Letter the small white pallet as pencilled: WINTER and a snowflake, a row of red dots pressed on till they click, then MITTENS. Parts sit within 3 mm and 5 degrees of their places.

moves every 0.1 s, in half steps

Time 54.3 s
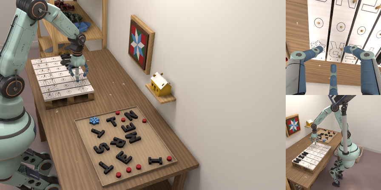C536 R428735607499600501493499600063t500461647i534520647m466520647e391612554

R549500382498532500500
R549502384498532500500
R549504384498532500500
R551508382498534500500
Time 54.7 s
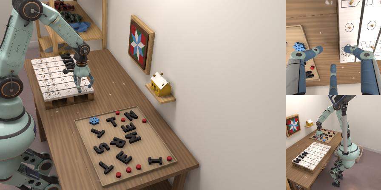C536 R438735581499600502517499598063t500461647i534520647m466520647e390609544

R551512384498534500500
R551516382498534500500
R551518384496534499500
R551518386496534499500
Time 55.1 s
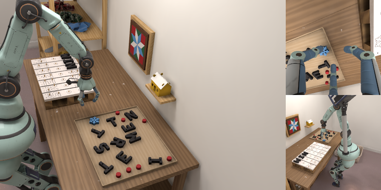C536 R449739555499600501542499591063t500461647i534520647m466520647e394610539

R551518384498534500500
R551520382498534500500
R551520386498532500500
R553520384498532500500
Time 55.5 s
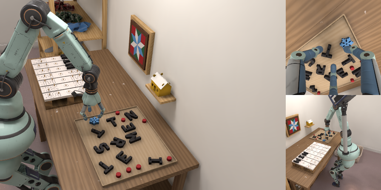C536 R459743529499600502564499577063t500461647i534520647m466520647e404613532

R553520382496532499500
R553520382496530499500
R551520382498530500500
R551520384498528500500
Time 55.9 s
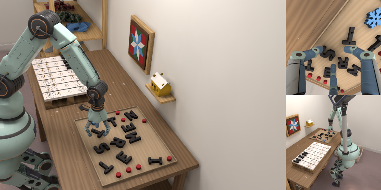C536 R470747503499600501580500560063t500461647i534520647m466520647e415620522

R553520382498526500500
R553520384498524498500
R550522390498522498500
R543526401498518500500
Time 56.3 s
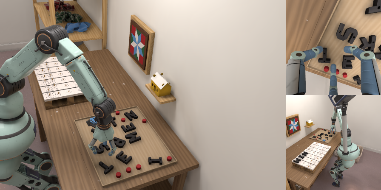C536 R481751478500600501590500544063t500461647i534520647m466520647e424630508

R535530420498514500500
R523528448498510500500
R511522476498506500500
R504514493
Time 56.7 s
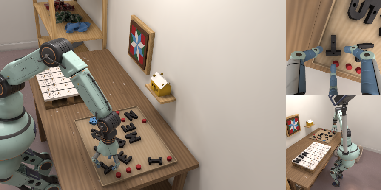C536 R486757465499600501593501536063t500461647i534520647m466520647e430638500

R502504498
hold
hold
R502504502t500507500i495497500m505497500
R504506503t500513500i490494500m510494500
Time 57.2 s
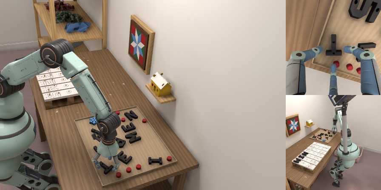C536 R486758465499600500593500536061t500462647i533519647m467519647e430638500

R504508501t500513500i490494500m510494500
R502508500t500506500i494497500m504497500
R502508500t500503500i496497500m505497500
R502508500t500504499i497498499m504498499
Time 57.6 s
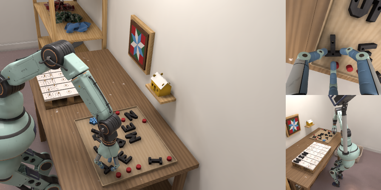C536 R487760465499600500593500536039t500474647i524514647m475514647e431639500

R500516500500498498500t500507497i493496497m508495497
R500522500t500500499i499499500m501499500
R500520500500500500500t500498501
R500514498
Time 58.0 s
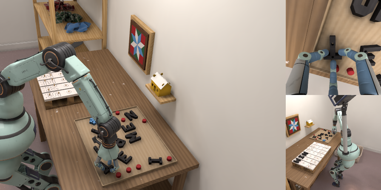C536 R487763466500600500593500537032t500476646i521512646m479512646e432641499

hold
hold
hold
hold
Rt500505500i496498500m504498500
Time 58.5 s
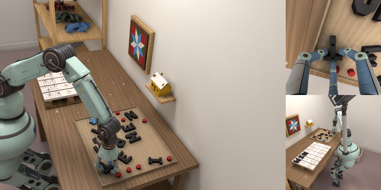C536 R487764465500600500593500537033t500475647i522512646m479512647e433642499

hold
Rt500506500i496498500m504498500
Rt500505500i496498500m504498500
Rt500505500i496498500m504498500
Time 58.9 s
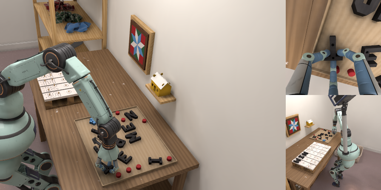C536 R487764465500600500593500537022t500482647i517509646m483510647e433642499

Rt500506500i496498500m504497500
Rt500500499i496498500m500499500
Rt500499499i495498500m500500499
Rt500503499i498499499m503498498
